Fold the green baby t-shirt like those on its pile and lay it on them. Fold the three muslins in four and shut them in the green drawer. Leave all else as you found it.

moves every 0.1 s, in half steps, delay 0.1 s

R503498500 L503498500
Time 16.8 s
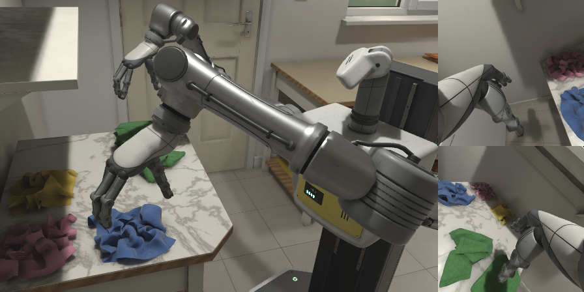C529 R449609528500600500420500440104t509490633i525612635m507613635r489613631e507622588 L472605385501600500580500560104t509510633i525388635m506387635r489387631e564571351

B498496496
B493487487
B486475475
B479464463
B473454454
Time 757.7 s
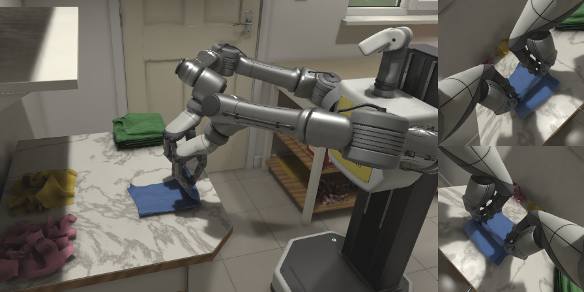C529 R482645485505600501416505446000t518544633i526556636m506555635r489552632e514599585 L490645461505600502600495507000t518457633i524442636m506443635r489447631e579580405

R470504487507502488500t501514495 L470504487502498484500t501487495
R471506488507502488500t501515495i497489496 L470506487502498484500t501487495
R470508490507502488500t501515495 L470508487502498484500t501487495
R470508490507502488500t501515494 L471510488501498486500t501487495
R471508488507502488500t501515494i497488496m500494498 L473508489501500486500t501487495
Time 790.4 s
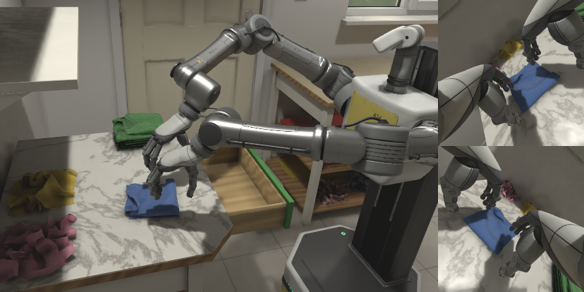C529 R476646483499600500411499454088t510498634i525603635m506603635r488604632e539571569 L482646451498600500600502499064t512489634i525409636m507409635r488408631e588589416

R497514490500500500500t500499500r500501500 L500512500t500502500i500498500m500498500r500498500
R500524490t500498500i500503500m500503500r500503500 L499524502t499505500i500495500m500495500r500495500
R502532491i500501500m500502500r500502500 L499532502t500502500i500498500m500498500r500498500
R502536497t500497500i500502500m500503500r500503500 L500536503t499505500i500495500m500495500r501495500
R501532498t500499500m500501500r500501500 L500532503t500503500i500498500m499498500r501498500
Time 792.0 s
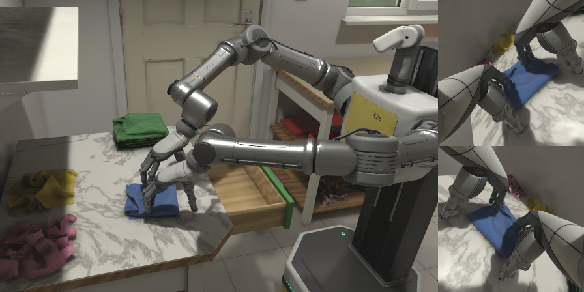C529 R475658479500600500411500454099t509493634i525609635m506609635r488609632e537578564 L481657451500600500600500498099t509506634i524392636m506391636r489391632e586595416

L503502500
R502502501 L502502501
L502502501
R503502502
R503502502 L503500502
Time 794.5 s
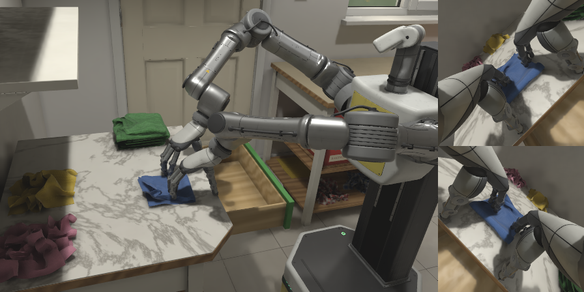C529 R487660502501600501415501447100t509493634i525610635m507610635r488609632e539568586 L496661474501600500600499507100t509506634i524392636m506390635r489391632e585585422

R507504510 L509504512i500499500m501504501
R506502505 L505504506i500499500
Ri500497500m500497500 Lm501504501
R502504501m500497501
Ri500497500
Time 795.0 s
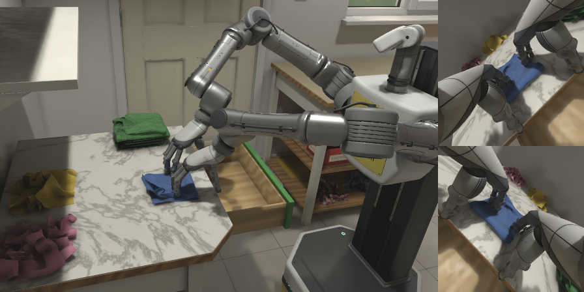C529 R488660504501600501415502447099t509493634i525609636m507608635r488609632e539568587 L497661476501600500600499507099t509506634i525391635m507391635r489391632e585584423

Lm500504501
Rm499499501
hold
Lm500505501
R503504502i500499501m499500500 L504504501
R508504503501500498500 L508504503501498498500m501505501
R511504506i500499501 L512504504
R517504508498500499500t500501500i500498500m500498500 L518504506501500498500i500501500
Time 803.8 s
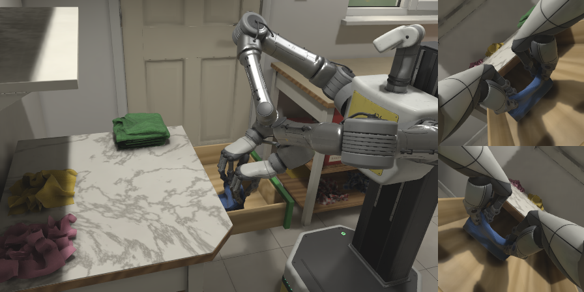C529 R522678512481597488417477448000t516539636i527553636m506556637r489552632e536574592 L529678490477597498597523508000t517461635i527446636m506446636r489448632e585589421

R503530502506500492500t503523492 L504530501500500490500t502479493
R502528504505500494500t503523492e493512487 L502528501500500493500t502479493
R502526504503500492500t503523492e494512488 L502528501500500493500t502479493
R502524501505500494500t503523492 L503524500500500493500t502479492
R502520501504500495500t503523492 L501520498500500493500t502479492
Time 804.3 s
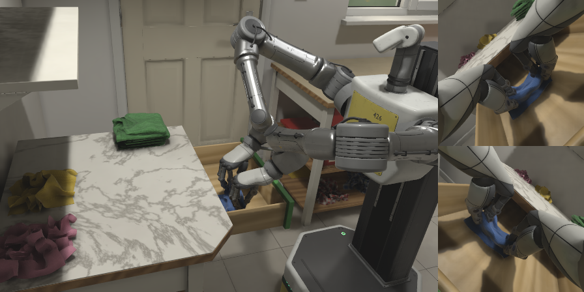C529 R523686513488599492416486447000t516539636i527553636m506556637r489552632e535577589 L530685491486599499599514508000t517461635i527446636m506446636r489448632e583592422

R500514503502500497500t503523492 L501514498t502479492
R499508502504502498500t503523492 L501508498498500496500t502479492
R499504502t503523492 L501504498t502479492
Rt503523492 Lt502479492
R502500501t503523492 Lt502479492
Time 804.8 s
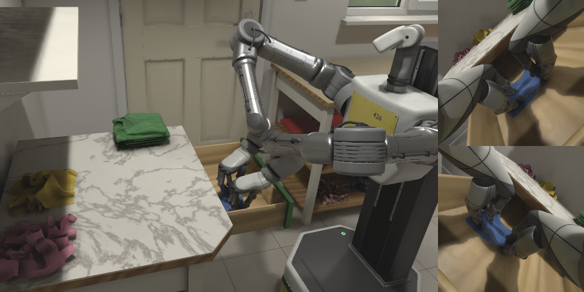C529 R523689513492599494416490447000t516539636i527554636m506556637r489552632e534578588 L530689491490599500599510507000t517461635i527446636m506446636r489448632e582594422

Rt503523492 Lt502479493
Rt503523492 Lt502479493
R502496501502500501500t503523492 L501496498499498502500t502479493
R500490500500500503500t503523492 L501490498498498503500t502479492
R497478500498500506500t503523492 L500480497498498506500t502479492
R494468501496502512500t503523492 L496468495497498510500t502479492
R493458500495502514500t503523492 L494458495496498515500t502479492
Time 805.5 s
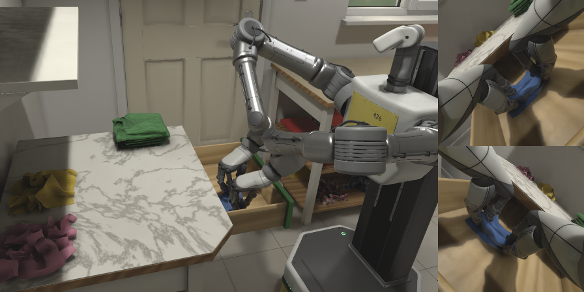C529 R522686513488599492416486447000t516539636i527554636m506556637r489552632e534577589 L529686490486599499599514508000t517461635i527446636m506446636r489448632e583593422

R491454498492500514500t503523492 L494454495497498518500t502479492
R487452497491498516500t503523492 L489452494497500518500t502479493
R485452496492500517500t503523492 L488452493498500516500t502479493
R484452495493500515500t503523492e510482510 L483452492498500516500t502479493
R482452494492500514500t503523492e510484510 L483454492498500516500t502479492
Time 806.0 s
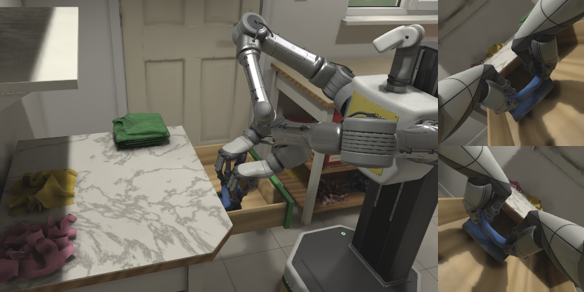C529 R519675512477596486419473449000t516539636i527554636m506556637r489552632e536574593 L526675489473596498596527508000t517461635i527446636m506446636r489448632e585589421

R481456495491500516500t503523492e507488513 L482456491497500518500t502479492
R478460496491500516500t503523492 L479460491498500519500t502479492
R478466496492500514500t503523492 L479466491499500517500t502479492
R478472493493500512500t503523492 L477472490499500514500t502479493
R478476493494500511500t503523492 L477476490497500513500t502479493
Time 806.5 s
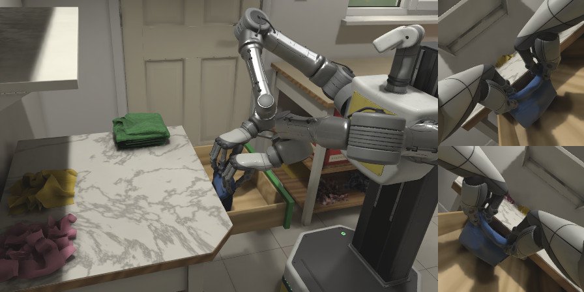C529 R513665510466592479423460451000t516539636i527553636m506556637r489552632e538571596 L520666487460591497591540507000t517461635i527446636m506446636r489448632e587585419

R476480495493500510500t503523492 L477478490499500512500t502479492
R476484495493500510500t503523492 L479482491499500512500t502479492e500498500
R479488494496500509500t503523492 L480488493500500510500t502479492
R485492496497500508500t503523492 L486492495500500507500t502479493
R491494496t503523492 L492496494499500504500t502479493
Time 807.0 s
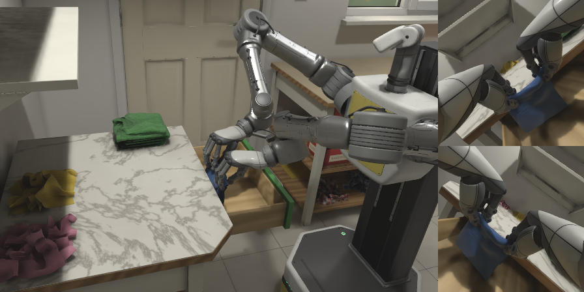C529 R506662508459588475426452453000t516539636i527553636m506556637r489552632e538572597 L514662485452588496587548507000t517461635i527446636m506446636r489448632e588585419

R496496499498500503500t503523492 L497496498t502479493
Rt503523492 Lt502479492
Rt503523492 Lt502479492
Rt503523492 Lt502479492
Rt503523492 L501498498t502479493
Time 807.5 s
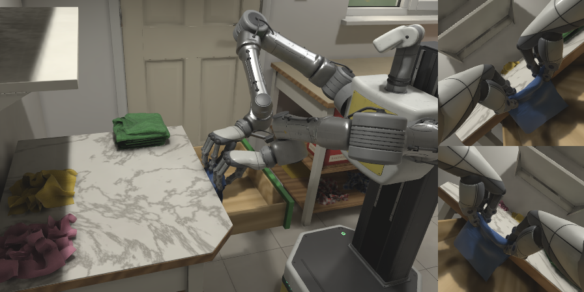C529 R505661508457587474427450454000t516539636i527553636m506556637r489552632e537573598 L513661485451587495587549507000t517461635i527445636m506446636r489448632e588585419

Rt503523492 Lt502479493
Rt503523492 Lt502479493
Rt503523492 Lt502479492
Rt503523492 Lt502479492
Rt503523492 Lt502479492
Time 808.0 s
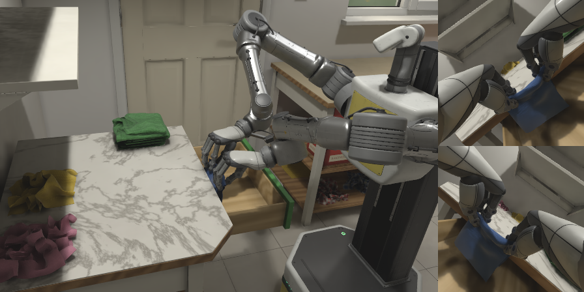C529 R505661508457587474427450454000t516539636i527554636m506556637r489552632e537573598 L513661485451587495587549507000t517461635i527445636m506446636r489448632e588585419

Rt503523492 Lt502479493
Rt503523492 L501496498t502479493
R500494500t503523492 L500494500500500503500t502479493
R497490500t503523492 L498488499t502479492
R496484499t503523492 L497484498t502479492
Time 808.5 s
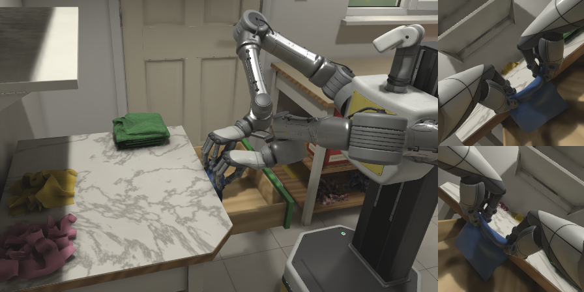C529 R505661507457587474427450454000t516539636i527553636m506556637r489552632e537572598 L513661485450587496586550507000t517461635i527445636m506446636r489448632e588585419

R496484499499498502500t503523492 L497482498500500503500t502479492
R497486500t503523492 L498486499t502479492
R502492501t503523492 L503494500t502479493
R508502503500500497500t503523492 L509504502500502497500t502479493
R512510504502500494500t503523492 L513512503501502496500t502479493
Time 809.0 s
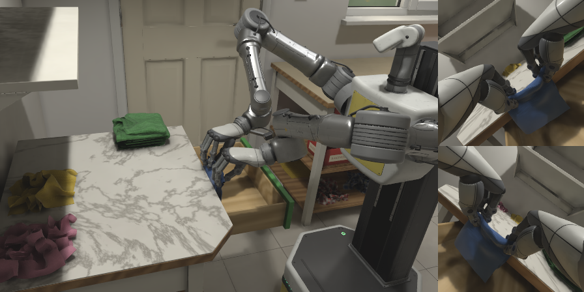C529 R505659507457586473427450453000t516539636i527553636m506556637r489552632e538571599 L512658485449586496586551507000t517461635i527445636m506446636r489448632e589584418

R516514505504500495500t503523492 L516516505500500493500t502479492
R518516506505500494500t503523492 L518518506500500493500t502479492
R518518506505500494500t503523492 L518518506500500493500t502479492
R516518505505500494500t503523492 L516518505502500491500t502479492
R516520505506500492500t503523492e499500489 L516518505500500490500t502479492
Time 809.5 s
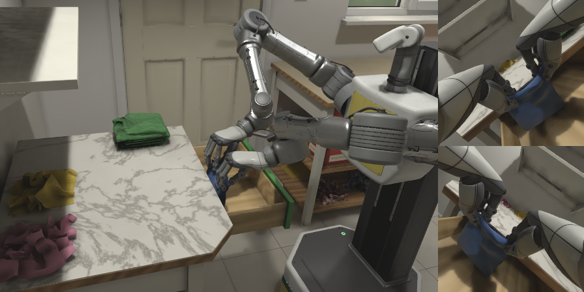C529 R509663509462590476424455452000t516539636i527553636m506556637r489552632e538572598 L516663486455589497589545507000t517461635i527445636m506446636r489448632e588585419

R516520505504500491500t503523492e499500489 L516520505500500490500t502479492
R518520506504500491500t503523492 L519520505500500490500t502479493
R518520506506500492500t503523492 L518520506500500490500t502479493
R518522506506500492500t503523492 L518522506500500490500t502479493
R518522506506500492500t503523492 L516524505500500490500t502479492
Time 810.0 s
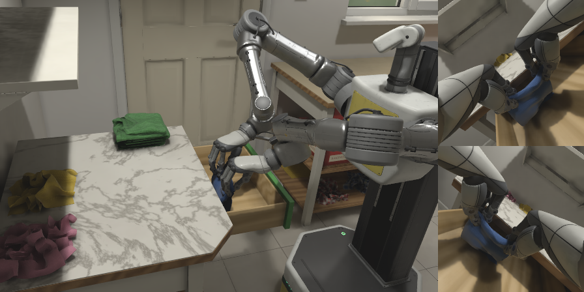C529 R513669510469593481421464450000t516539636i527553635m506556637r489552632e537572596 L520669488463593497593537507000t517461635i527445636m506446636r489448632e587586420

R518524506506500492500t503523492 L519524505500500490500t502479492
R520524507506500492500t503523492 L519524505501500488500t502479492
R520524507506500489500t503523492 L519524505501500488500t502479492
R520524507506500489500t503523492 L519524505501500488500t502479492
R518524506507500490500t503523492 L520524507501500488500t502479492
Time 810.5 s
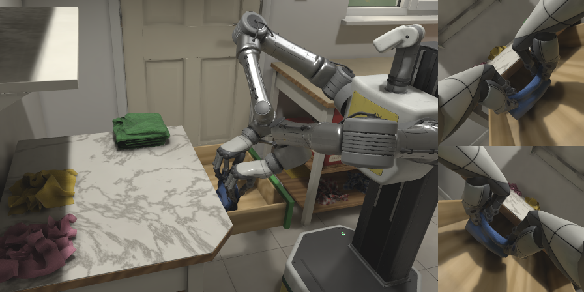C529 R518676512477596485419472449000t516539636i527554636m506556637r489552632e536574593 L525676489472596498596528508000t517461635i527446636m506446636r489448632e585589420

R518524506507498490500t503523492 L518524506501500488500t502479493
R518522506507498490500t503523492 L519522505501500488500t502479493
R520522507506500489500t503523492e499502484 L519522505501500488500t502479492
R521522506506500489500t503523492e499504482 L521524506500500487500t502479492
R521522506507500490500t503523492 L519524505500500487500t502479492
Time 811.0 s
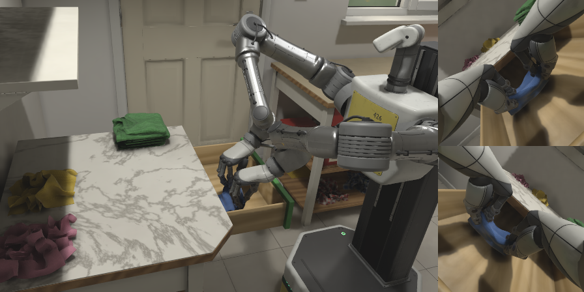C529 R522682513485598490417482447000t516539636i527554636m506556637r489552632e535575591 L530682491482598499598518508000t517461635i527446636m506446636r489448632e584591421

R520520507507500490500t503523492 L518520506501500488500t502479492e495504504
R520518507506500489500t503523492 L521518506501500488500t502479493e495500506
R520518507506500489500t503523492 L521516506500500487500t502479493e494502508
R520516507509500489500t503523492 L521516506500500487500t502479493
R518516506509500489500t503523492 L518516506500500487500t502479492
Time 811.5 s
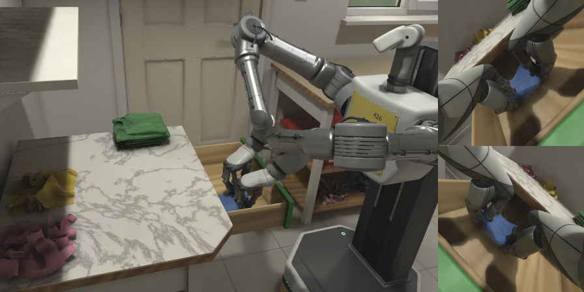C529 R528688515495600495416493446000t516539636i527554636m506556637r489552632e535576588 L535688492492600500599508507000t517461635i527445636m506445636r489448632e582592423

R518514506507502490500t503523492 L519516505500498487500t502479492
R518514506509502492500t503523492 L516514505499498489500t502479492
R516510505508502493500t503523492 L514510505499498492500t502479492
R510506503508504496500t503523492 L510506503498498493500t502479492
R506504502t503523492 Lt502479492
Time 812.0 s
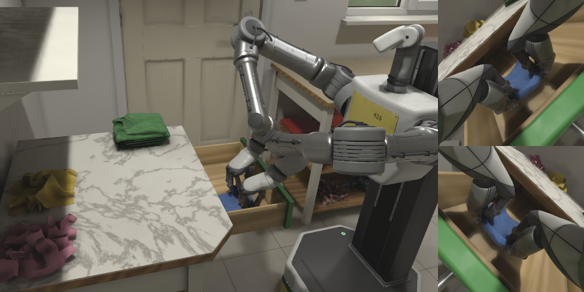C529 R532691516503600499416502446000t516539636i527553635m506556636r489552632e535576587 L539691494501600503600499507000t517461635i527446636m506446636r489449632e582594422

Rt503524492 Lt502479493
Rt503524492 L502502501t502479493
Rt503524492 Lt502479493
Rt503524492 Lt502479492
Rt503524492 Lt502479492
R503502502507502500500t503524492 Lt502479492
R506502502506502499500t503522492i495490496m500493497r500500499 L504500501494496498500t502480493i496511496m500506497r500499500
R506500502t502515495i497497499m500498498r500504500 L506500499492496497500t501487496i497505498m500501498r500496500
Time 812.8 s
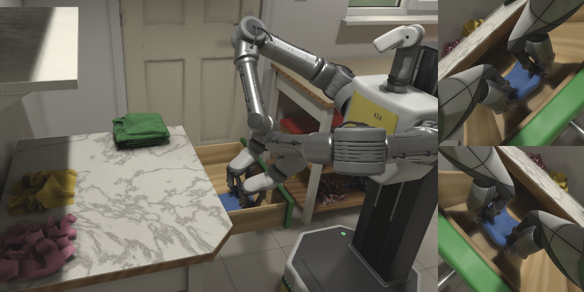C529 R532691516504600500416503445000t516538636i527554636m506556636r489552632e535576587 L539691494502600503600498506000t517461635i527446636m506446636r489449631e582594422

R506500502506504502500t501508498i499504501m500500499r500505500 L507500500t501494498i499496500m500497499r500493500
R508500503t500501499i500506500m500505500r500508500 L507500500492496497500t500501499i499494499m500492499r500492500
R508498503507504500500t501504499i500504499m500502500r500504500 L507498500492494497500t500498500i499496500m500497500r500495500
R508496503508504499500t500500498i500507498m500505499r500506500 L506496502492494494500t500502500i498495499m500494500r500494500
R507494500t501503499i500503498m500501500r500502500 L506496505t500502500i498496499
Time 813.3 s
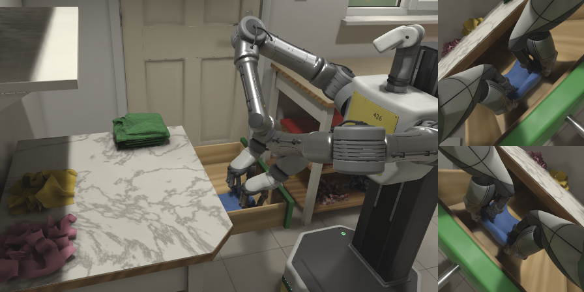C529 R534691518505600501416505446003t517541635i525561635m507560635r489560631e535575587 L541691494504600502600496507005t517460635i525439636m506439635r489439631e582594423

R507496500507504500500t500498499i499504499m500505500r500504500 L505496504494496495500t499506500i500494499m501492500r500494500
R507494500507504498500t499497500i500501500m500503500r500503500 L506496502495496494500t500502500i501499500m500498500r500498500
R509494502507504498500t499493500i500504501m500505500r500506500 L506494502496496492500t499504500i501497501m500497500r500496500
R509490502507504498500t499495500i500502501m500502500r500504500 L508490503496496492500r500497500
R510486500508504496500t499494500i500505500m500505500r500506500 L506484505496496492500t499506500i500494500m500495500r500494500
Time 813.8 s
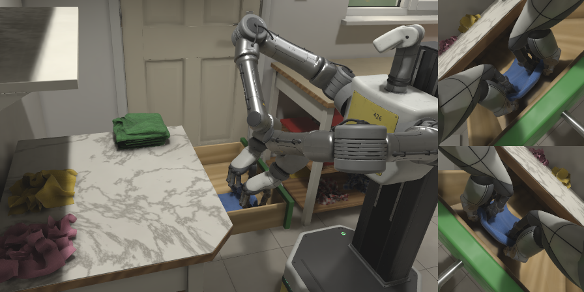C529 R535690518508600502416508446014t516536634i525566635m507566635r489566631e536574587 L543690494508600503599492507016t516465634i525434636m506433635r489433631e583593422

R510480500507504498500t500497500i500502500m500503500r500503500 L506478505t500502500i500498500m500499500r500498500
R508474499t499495500i500505500m500505500r500505500 L506474505t499504500i500496500m500496500r500496500
R506470499t500498500i500502500m500502500r500502500 L505470504t500502500i500499500m500499500r500498500
R506466499506504505500t499495500i500505500m500505500r500505500 L504466505494496501500t499504500i500496500m500496500r500496500
R501458498504504508500t500497500i500503500m500502500r500502500e521464489 L499458504492496504500t500502500i500498500m500499500r500499500
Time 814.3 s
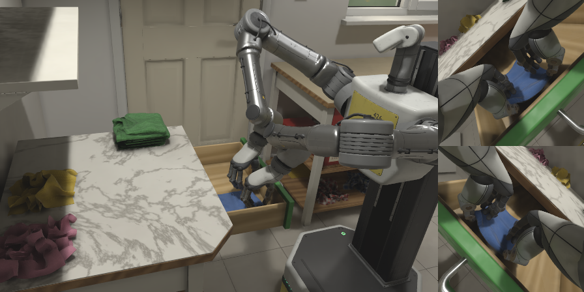C529 R537684519510599503416510446024t515530634i525571635m507571635r489572631e539569590 L544684495509600503599491507026t515470634i525429635m506428635r489428631e585589421

R498452496503504510500t499496500i500504500m500503500r500503500 L496450502491496506500t500503500i500497500m500497500r500497500
R494444495503504512500m500502500r500502500 L493446500490496507500
R490440493503502512500r500502500 L488442499491496508500t500502500i500498500m500497500r500497500
R486438492503504512500t500498500i500502500m500502500r500502500 L484438498491496508500t500502500i500498500
R480438493500504513500 L479436494493496510500e513454515
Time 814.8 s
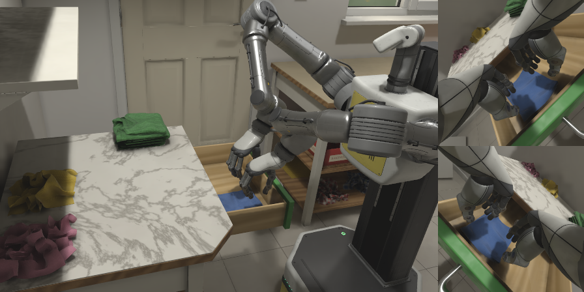C529 R535672518503600500416502446032t515527634i525575635m507575635r489576631e543562593 L542672494502600501600498507032t515473634i525426635m506425635r489424631e588582421

R475438493500504513500m500502500 L476438492491496511500t500502500i500498500m500499500r500499500e514458511
R467438497499504514500r500501500 L471436488491496511500
R458436498497502513500t500499500i500501500 L465436483494496511500m500499500r500499500
R452436501496502512500e523478525 L460434480496498512500t500501500
R450438502494502511500t500499500m500501500r500501500e521482526 L458438476497500513500t500501500i500499500m500499500r500499500
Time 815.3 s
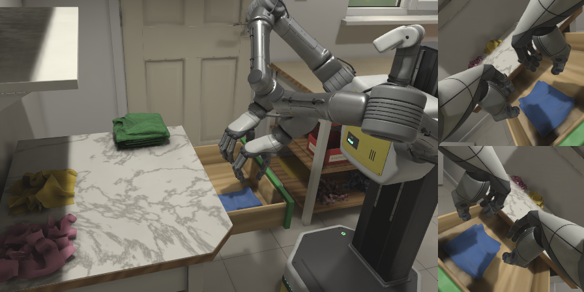C529 R525656517493600497416492447035t514525634i525577635m507577635r489577632e550554599 L534657491492600498599508509036t514475634i525423636m506423635r489423631e593573421

R452442501494500511500e515488527 L459442474497500513500
R458454503497500508500e509496522 L466452479498500509500
R470470503496500505500e505500514 L475466486500500507500
R482482501498500503500 L488482493
R494490501 L498492496
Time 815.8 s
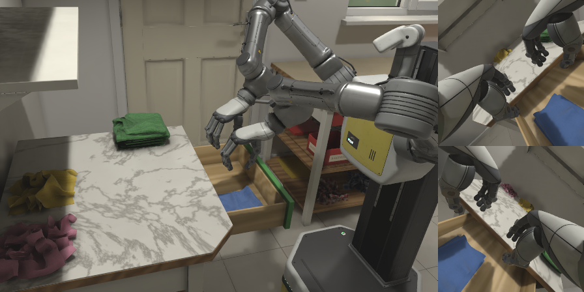C529 R514645517486599493416485448037t514525634i525577635m507578635r489578632e554551606 L525645486484599496598516508037t514476634i525422636m507423635r489422631e599569418

L501496498
R503498500
hold
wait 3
R501498498
hold
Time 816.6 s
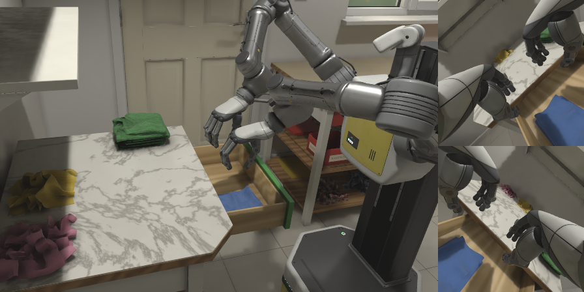C529 R514645517486599493416484448037t514525634i525577635m507578635r489578632e554551606 L525644485484599496598516508037t514476634i525422636m507423635r489422631e599569418

hold
hold
B502499500
B509497500
R502500501 B520494500
B532492500
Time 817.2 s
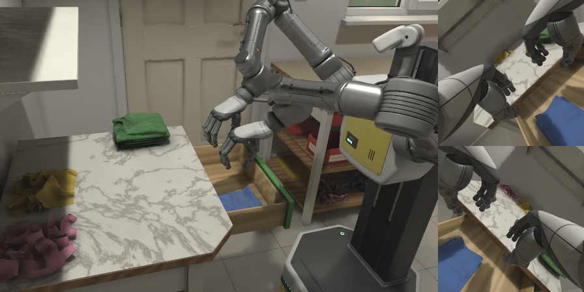C529 R511644517485599493416484448037t514525634i525577635m507578635r489578632e550551606 L522644485483599496598517508037t514476634i525422636m507423635r489422631e595569418

B542489500
B548487501
B552485501
B553485500
B551486500
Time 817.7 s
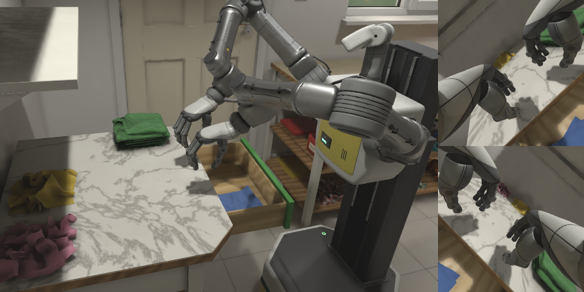C529 R487645516486599493416484448037t514525634i525577635m507578635r489578632e530551605 L498644484484599496598516509037t514476634i525422636m507423635r489422631e576569416

B546487500
B539489500
B529492500
B518495500
hold
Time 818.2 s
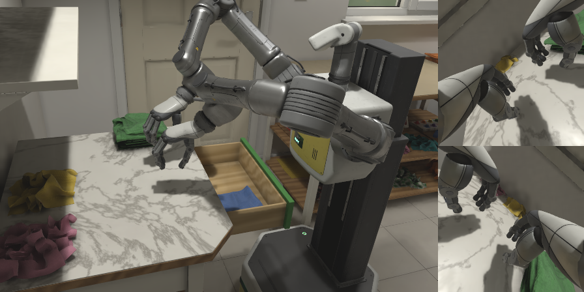C529 R465645515486599493416484448037t514525634i525577635m507578635r489578632e506551604 L476645483484599496598516509037t514476634i525422636m507423635r489422631e551569415

hold
hold
hold
hold
hold
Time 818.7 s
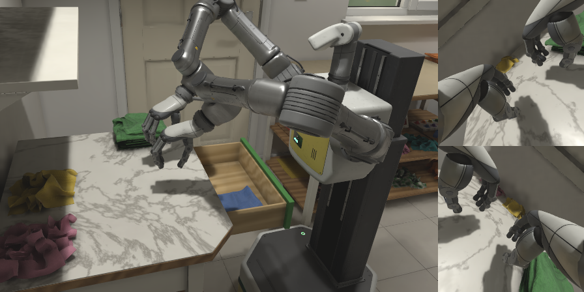C529 R466645515486599493416484448037t514525634i525577635m507578635r489578632e506551604 L476644483484599496598516509037t514476634i525422636m507423635r489422631e551569415

R503498500
hold
hold
hold
R494500498500502500500 L492500497
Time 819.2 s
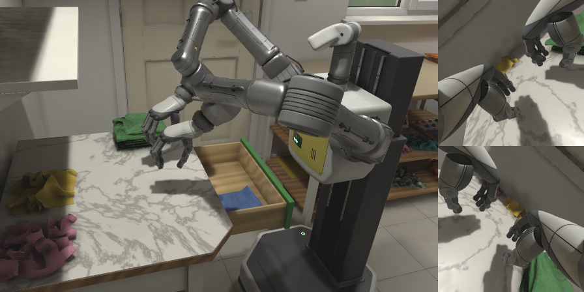C529 R466645515486599493416484448037t514525634i525577635m507578635r489578632e506551603 L476644483484599496598516509037t514476634i525422636m507423635r489422631e551569415

R484500495500504500500 L482500491
R467500487501508498500 L463502482501498498500
R452500481500512497500 L447502474502496497500
R437502477501516496500 L433504466502496497500
R428502475501518496500i500501500 L424504462501496496500i500501500
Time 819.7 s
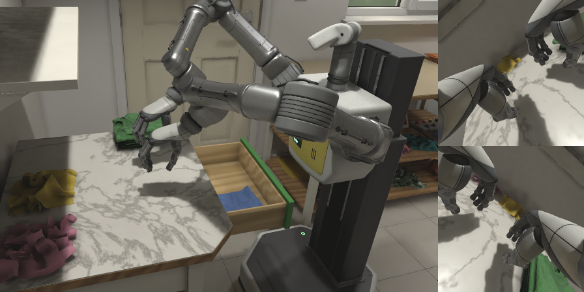C529 R457645512487599494413486453037t514525634i525577635m507578635r489578632e503552600 L467645479486599497598514510037t514476634i525422636m507423635r489422631e549571415

R424502474500520497500i500500501m500499500e473522449 L418502460502496497500
R425502476500520497500e475524448 L418502460501496498500
R427502474501518498500i500499500 L419502461501496498500
R425502473501518498500 L418504462501496498500
R424502474500518497500 L418504462501496498500
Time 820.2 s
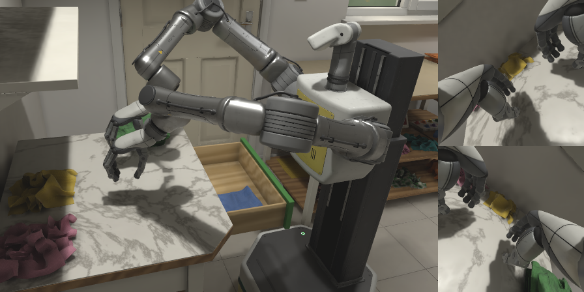C529 R436646504491600498405490470036t514524634i525577635m507577635r489578632e496560586 L444647467491600498599510514037t514476634i525423636m507423635r489422631e541581418

R425502476500520497500r500499500 L419504461501496498500m500501500r500501500
R433500479498518499500 L427502464501496498500
R443500479500514500500 L437502470501496498500
R461498485500510500500 L456500479
R476500492500506500500 L474500488
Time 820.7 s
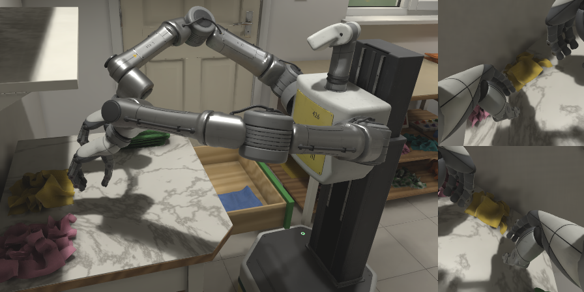C529 R419647499494600499402494484036t514524634i525577635m507577635r489577632e490570575 L426648459494600499598506517036t514476634i525423636m506423635r489423631e532590424

L490496497500498503500
R500498500 L499496502
hold
hold
L494500501498498499500
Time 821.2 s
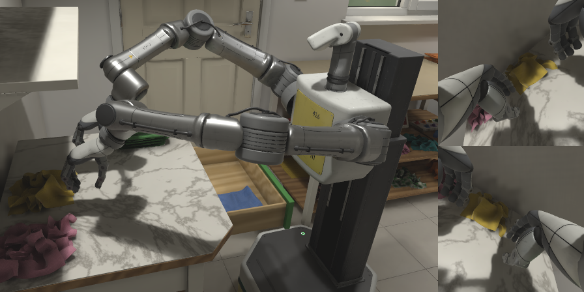C529 R418647498494600499401493485036t514524634i525577635m507577635r489577632e490571574 L425648458493600499598507518036t514476634i525423636m506423635r489423631e532591425

L484500501500496497500t500499500
L470504500500492497500
L458508498500488497500i500501500r500501500
L454514498501484496500m500501500
L453516499499482494500t500499500i500501500
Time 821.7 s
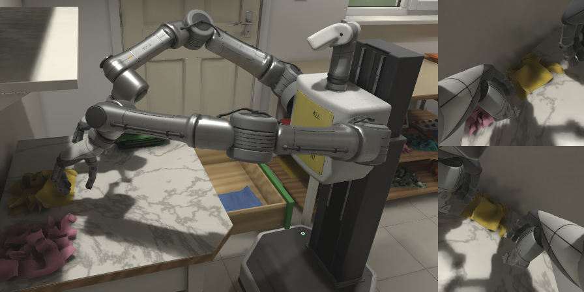C529 R418647498493600499401493485036t514524634i525577635m507577635r489577632e490571574 L417649458496600499597504524035t514475634i525424636m506424635r489423631e527594431

L458518498499482494500
L467518500501484496500
L480522500500488497500
L490524500
L494524501
